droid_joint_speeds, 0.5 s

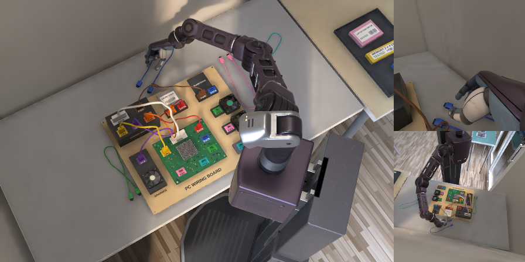R joints 26 57 -28 58 116 -49 -19, 519 -383 95, 7 66 -75, 99 -10 0, 8, tips 13 25 104, 13 55 105, 5 36 62, -8 34 55, -18 33 50. Torso joints 737. Base. Camera 126 432 1583, 10 -39 -92, -95 -33 3

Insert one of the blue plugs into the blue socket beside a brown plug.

[0.44, -0.45, -0.03, -0.91, -0.11, -0.20, -0.50, 0.83, 0.000, -0.002, 0.000, 0.001, 0.001, 0.000, 0.000, 0.000, 0.000, 0.000, 0.000, 0.000, 0.000, 0.000, 0.000, 0.000, 0.000, 0.000, 0.000]
